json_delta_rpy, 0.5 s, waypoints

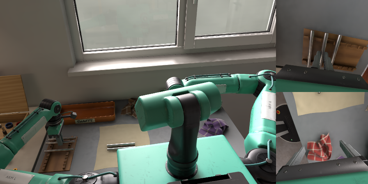R 458 -98 134, -1 0 -100, 100 -7 -1, 110. L 562 442 42, 0 0 -100, -100 8 0, 11. Base. Camera -327 146 829, 85 -10 -52, -14 -99 -4

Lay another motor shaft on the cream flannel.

{"right": {"position": {"x": -0.2, "y": -0.3, "z": 0.1}}, "left": {"position": {"x": -29.3, "y": -72.5, "z": 29.3}, "rotation": {"roll": 0.1, "pitch": 0.0, "yaw": 0.0}, "grip": 0.00}}
